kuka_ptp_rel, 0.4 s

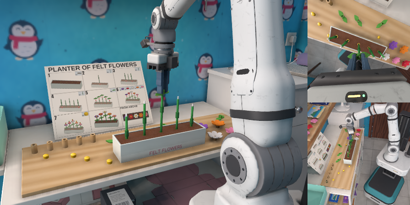R joints 69 8 111 0 61 -28, 219 -406 230, 0 0 -100, -65 -76 0, 16. Torso joints 395. Base. Camera 269 420 454, -2 -95 -31, -100 2 1

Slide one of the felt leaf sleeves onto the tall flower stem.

PTP_REL {A1 0.01, A2 -0.60, A3 -0.95, A4 0.00, A5 1.56, A6 0.00}
GRIP(14.8)
